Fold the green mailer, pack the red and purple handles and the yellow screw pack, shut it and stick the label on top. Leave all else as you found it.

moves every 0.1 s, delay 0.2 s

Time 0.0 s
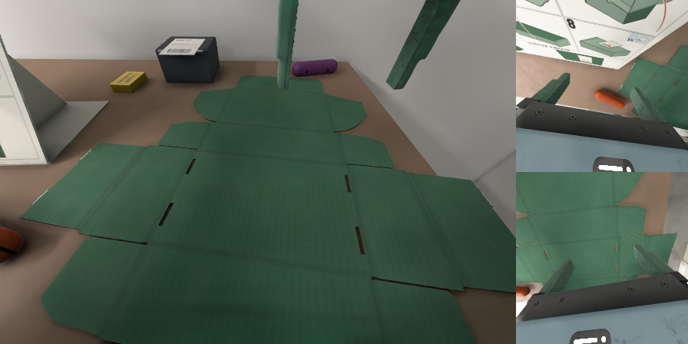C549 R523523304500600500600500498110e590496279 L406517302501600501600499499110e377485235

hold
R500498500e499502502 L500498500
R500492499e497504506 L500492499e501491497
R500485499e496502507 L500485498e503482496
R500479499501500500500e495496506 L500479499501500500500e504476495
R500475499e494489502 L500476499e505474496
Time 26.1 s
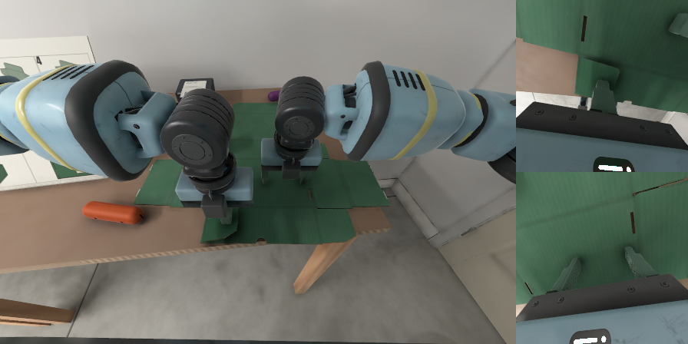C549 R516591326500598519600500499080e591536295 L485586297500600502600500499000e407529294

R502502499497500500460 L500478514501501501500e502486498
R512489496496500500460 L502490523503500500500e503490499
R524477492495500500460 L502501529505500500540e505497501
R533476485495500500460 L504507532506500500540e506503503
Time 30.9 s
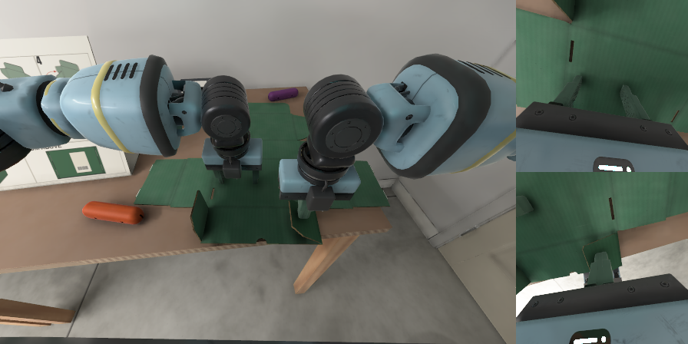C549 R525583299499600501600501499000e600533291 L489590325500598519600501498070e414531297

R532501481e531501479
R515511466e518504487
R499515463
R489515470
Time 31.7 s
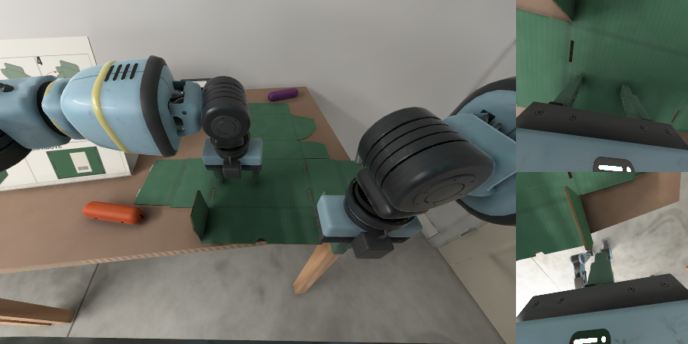C549 R534585282500600501600500499000e612532284 L489590326500598519600501498070e414531297

R500482518
R501477520
R500477523
R500480528
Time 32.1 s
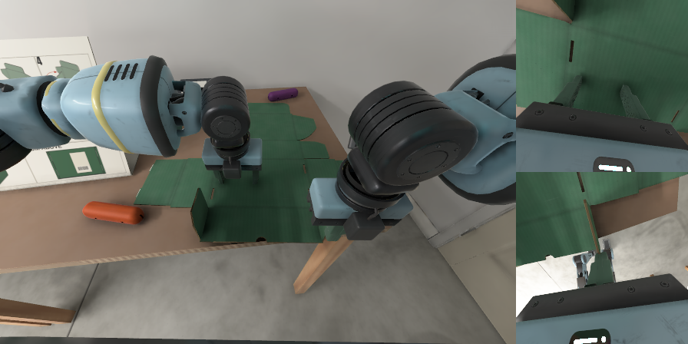C549 R533579287499600500600501499000e610531285 L489590326500598519600501498070e414531297

R501485532e495492501
R501490534e497493501
R501496535
R501501536
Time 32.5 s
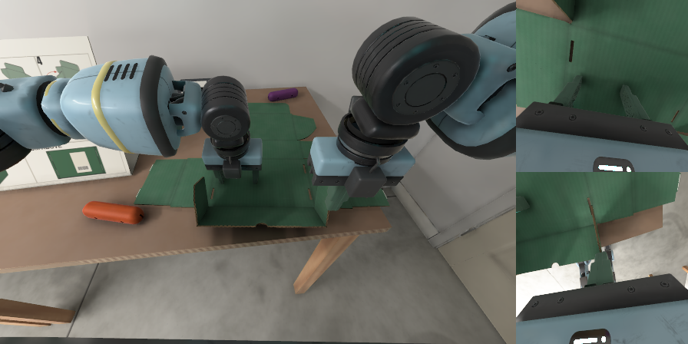C549 R533570298499600500600501499000e608526285 L489590326500598519600501498070e414531297

R501506532
R501509527
R501511522
R501510517
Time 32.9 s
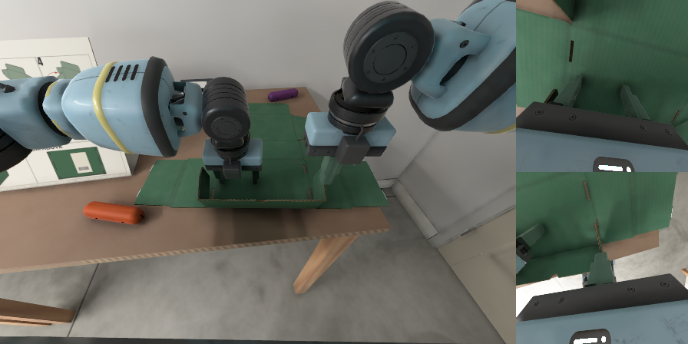C549 R533570310499600500600501499000e606527287 L489591326500598519600501498070e414532297

R500501511
R501491507
R505485509
R510486514
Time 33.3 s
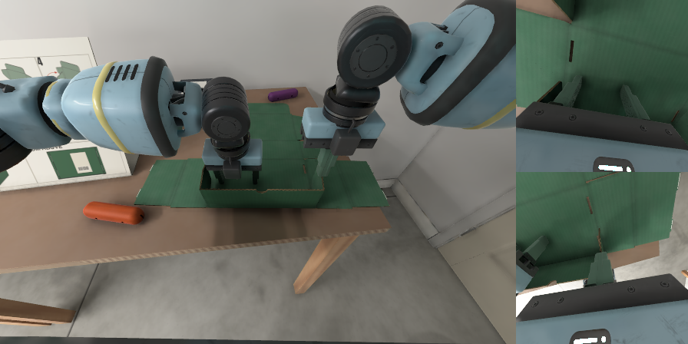C549 R533571316499600500600501499000e604528288 L489591326500598519600501498070e414532297

R519494524
R527504534
R530513539e507507497
R527517541e502507500
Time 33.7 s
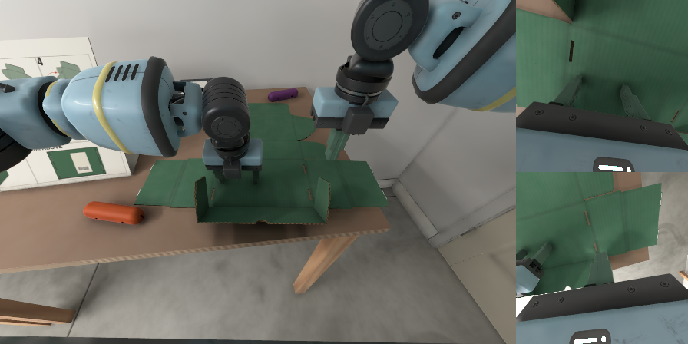C549 R539567323499600500600501499000e605527287 L489591326500598519600501498070e414532297

R522522542e497508504
R516526542
R513528540
R511527537
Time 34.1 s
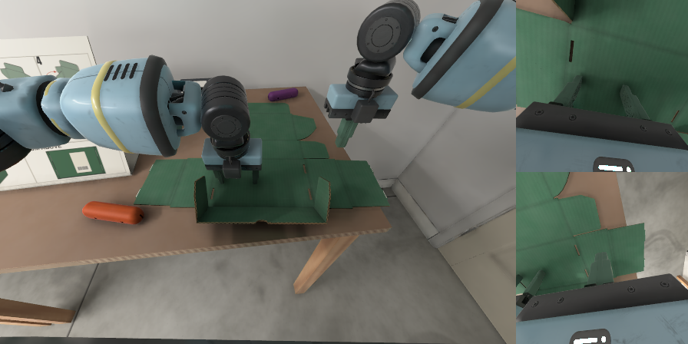C549 R550574340499600500600501499000e606530287 L489590326500598519600501498070e414532297

R508523527
R505521517
R502519509
R500518505
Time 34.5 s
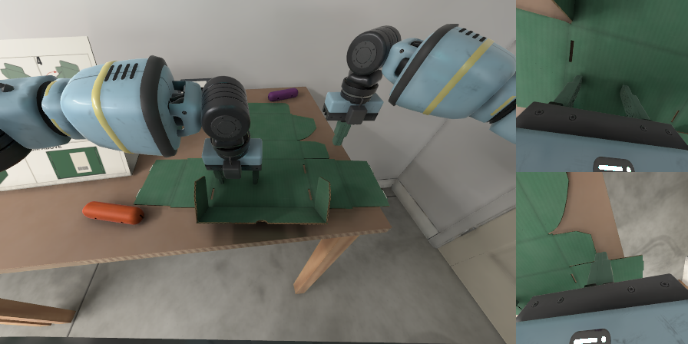C549 R554584353500600500600500499000e600535291 L489590325500598519600501498070e414531297

R500517503
R500515502
R500509502
hold
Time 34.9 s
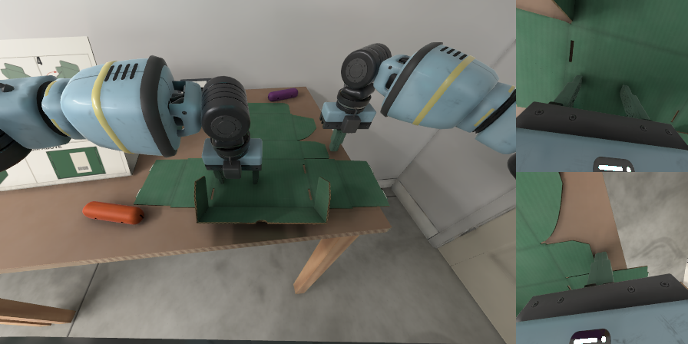C549 R555591354500600500600500499000e599539292 L489590326500598519600501498070e414531297

hold
R495503501
R491502501
R491498501
R495493502e498492500
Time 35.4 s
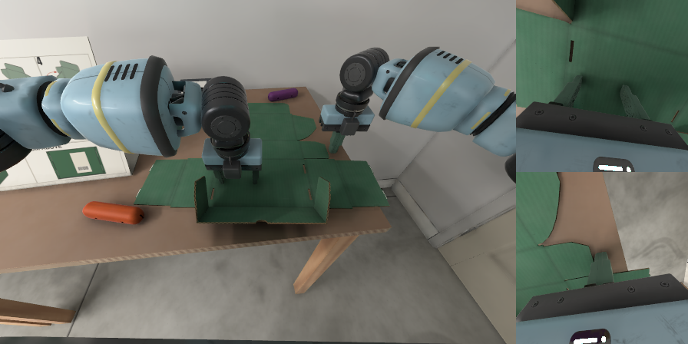C549 R554592355500600501600500498000e599540292 L489590326500598519600501498070e414532297

R496488502
R494484502
R491481502
R487479502
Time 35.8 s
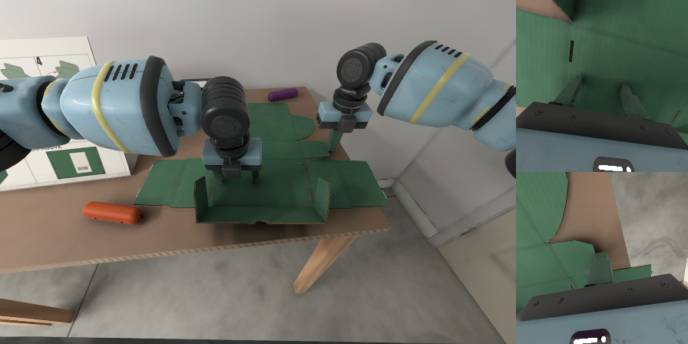C549 R552589355500600500600500498000e597537293 L489590326500598519600501498070e414532297

R482480502
R478482502
R473488502
R469496503
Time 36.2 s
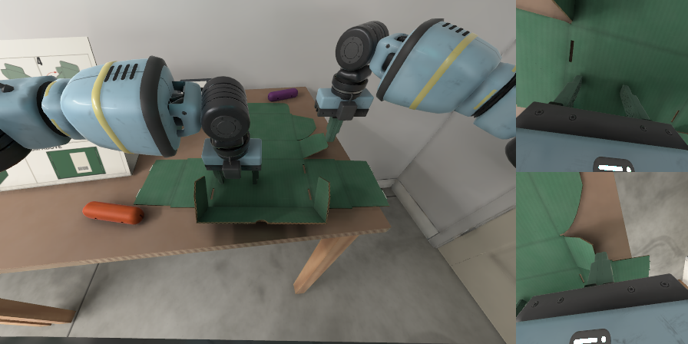C549 R549581355500600500600500498000e594534294 L489591326499598519600501498070e414532297

R466504503
R466510503
R468511502e478502505
R471516501e479504505
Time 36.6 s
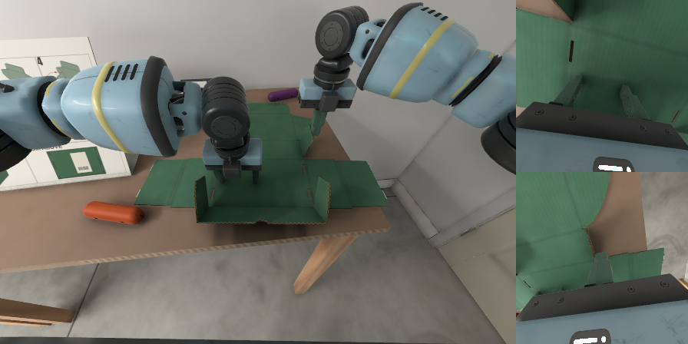C549 R537577355500600500600500499000e585532296 L489590326500598519600501498070e414532297

R476521502e482508504
R481524502
R488522502
R493518501
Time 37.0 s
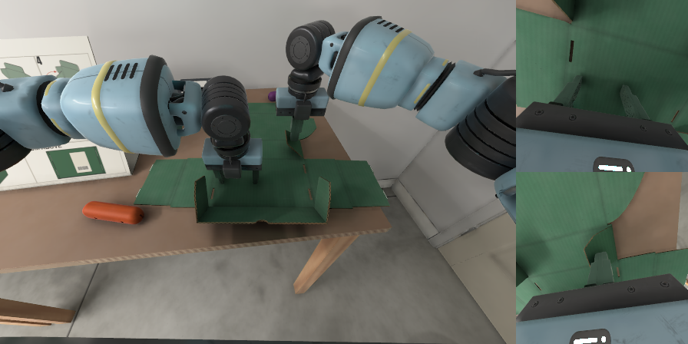C549 R524583355500600500600500499000e576534299 L489590326500598519600501498070e414531297

R497510502
R499503501
R502497501
R506489501
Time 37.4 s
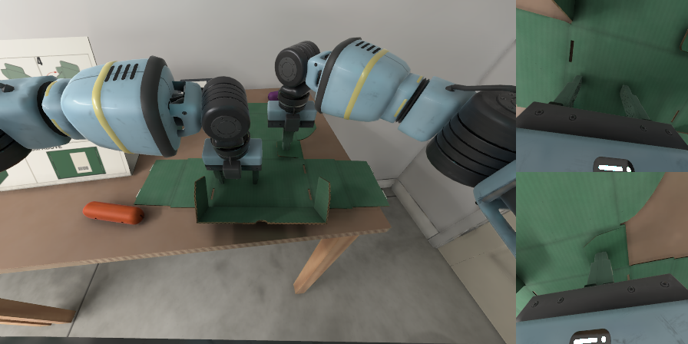C549 R521590355500600501600500499000e573538299 L489591326500598519600501498070e414532297

R515479502
R524473502
R536478502
R541488504e528491493
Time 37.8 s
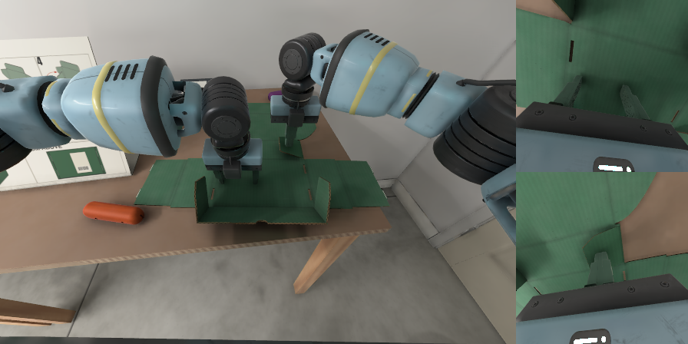C549 R524585355500600501600500499000e576535299 L489591326500598519600501498070e414532297

R533500519
R518511533
R502517537
R491517531
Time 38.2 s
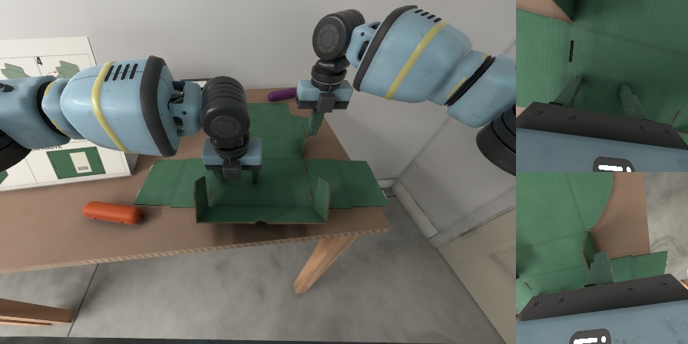C549 R538578358499600501600501498000e584532297 L489590326499598519600501498070e414532297

R485512519
R484508507
R489501496502500500500
R496493489503500500500
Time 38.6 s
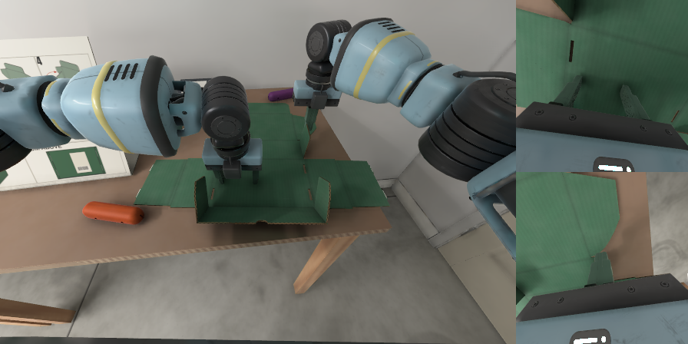C549 R537584370499600500600501499000e568535299 L489590325500598519600501498070e414531297

R501484486504500500500
R500479484506500500500e533485494
R499478480507500500500
R499480476507500500500
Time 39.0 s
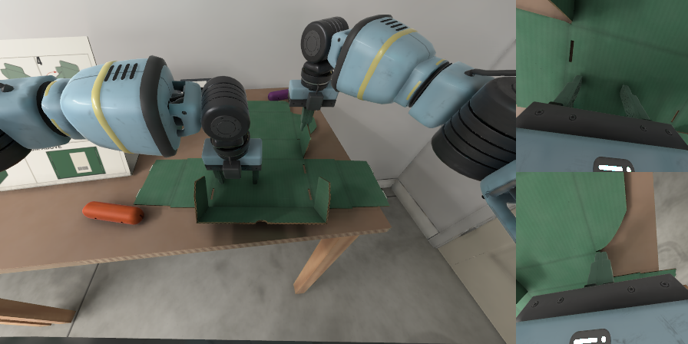C549 R534581366500600505600500499000e575534299 L489590325500598519600501498070e414531297

R499485473507500500500
R499490471507500500500
R500495471507500500500
R500499470508499500500
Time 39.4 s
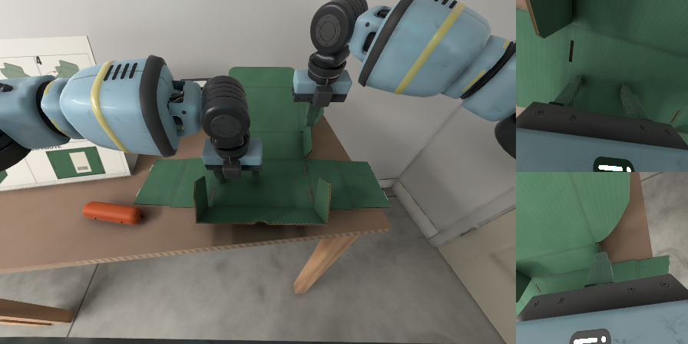C549 R534571357500598518600501498000e589528295 L489590325500598519600501497070e414531297

R500504471508500500500
R499508473507500500500e518500491
R499510478505500500500e513500493
R500512483504500500500e509501495
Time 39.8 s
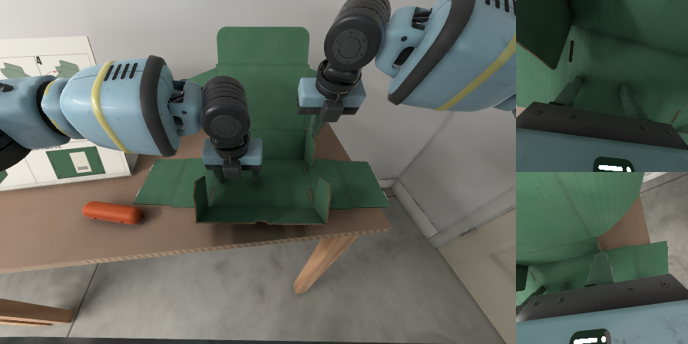C549 R534569344500595531600501499000e600527290 L489590325500598519600501497070e414531297

R500513489
R500514495
R500513499
R500511502499500499500
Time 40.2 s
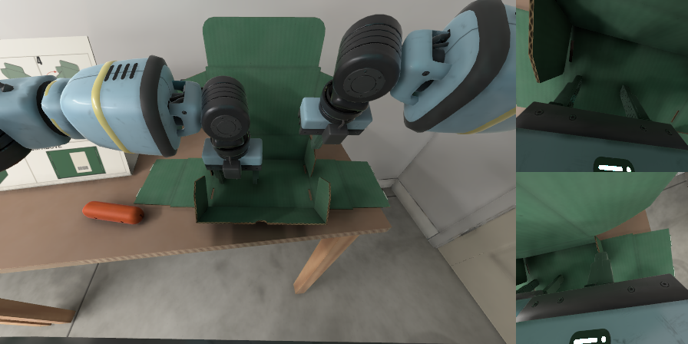C549 R534572336500592539600501499000e605527287 L489590326500598519600501497070e414531297

hold
hold
L500509500498502500513
L499501500497505500500
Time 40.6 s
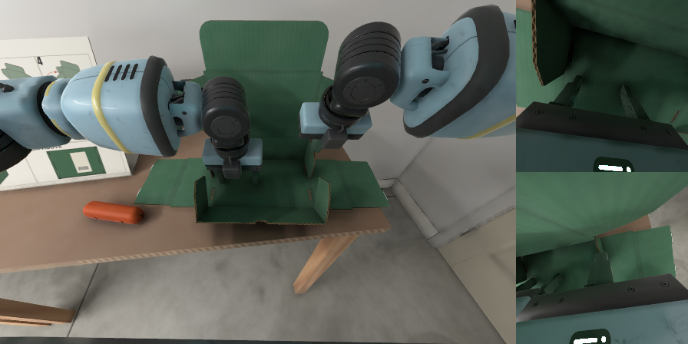C549 R534572335500592539600501499000e606527287 L489590326500598519600501497070e414532297

L499486499497511501500
L497468499497514502500
L498458495497516502500e499478496
L497457492497518502500e496475494
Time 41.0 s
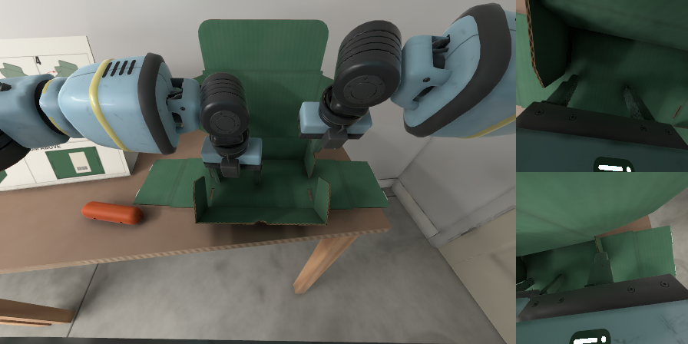C549 R533572334500592538600501499000e605527287 L489588325500599516599502490083e413531296

L494459488496518502500
L492465486496517502500
L493478489497518502500
L494490493498518501500
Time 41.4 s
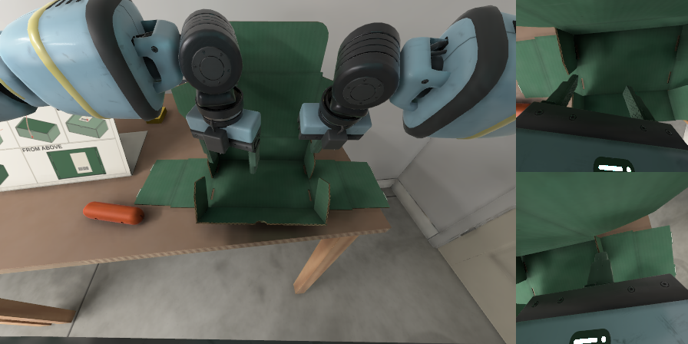C549 R533573335500592538600501499000e605527287 L487570321500599512594504465083e412522295

L494497494498518501500
L493499494499518501500
L493501494499518501500
L492502494499518501500
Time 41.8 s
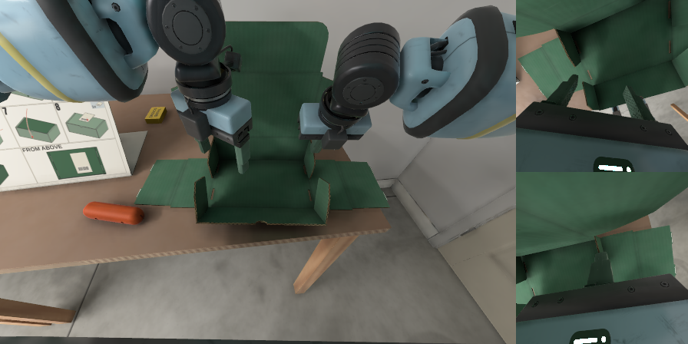C549 R534573335500592538600501499000e605527287 L484564316501600508581504441083e409520293

L492502493498518501500
L492502493498518501500e493501497
L492502493499518501500e492499496
L492502493499518501500
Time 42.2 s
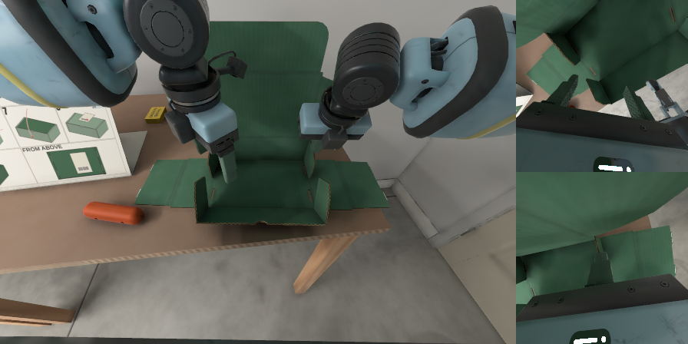C549 R534573335500592538600501499000e605527287 L481564313501600506562504422083e406522292

L492502493499517501500
L492502494498517501500
L493502494498518501500
L493502493498518501500
